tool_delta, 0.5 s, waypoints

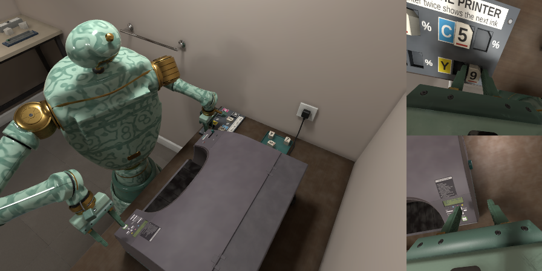R -292 772 305, 44 85 -29, -55 0 -83, 60. L 11 1013 976, 0 100 0, -55 0 -84, 34. Base. Camera 1041, -1 74 67, 100 2 0

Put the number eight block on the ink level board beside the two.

R500500500 L547509455501495501510 B500500500
